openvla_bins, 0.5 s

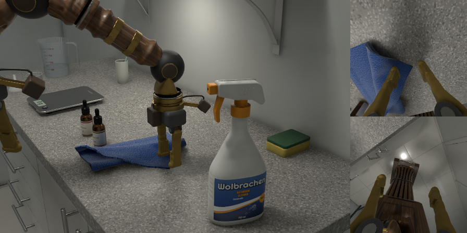R -274 68 592, 2 92 38, -19 38 -91, 100. L -13 89 923, 1 92 38, 46 33 -82, 44. Camera 1337, -2 -92 -38

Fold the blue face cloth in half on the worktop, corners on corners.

128 128 128 128 128 128 255 126 134 134 129 128 127 85
